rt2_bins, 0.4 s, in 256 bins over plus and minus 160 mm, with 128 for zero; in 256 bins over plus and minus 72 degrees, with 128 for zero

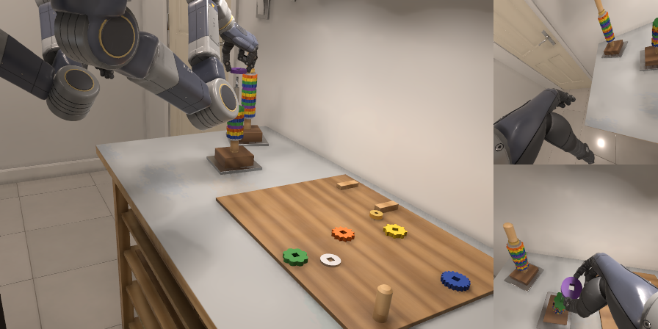R 636 -212 291, 30 20 -93, 56 -83 0, 26, tips 16 17 124, 15 72 125, 7 45 63, -10 43 56, -22 41 51. L 489 163 240, 0 0 -100, -100 0 0, 96, tips 15 12 123, 21 -106 124, 4 -106 125, -13 -107 122, -28 -104 102. Base. Camera -504 -727 501, 86 36 -37, 40 -91 5

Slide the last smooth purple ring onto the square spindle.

0 132 133 127 128 128 128 225 129 129 128 128 127 128 128 128 129 128 128 129 128 128 129 128 128 128 128 128 128 0 128 128 128 128 128 128 128 128 128 128 128 128 128 128 128 128 128 128
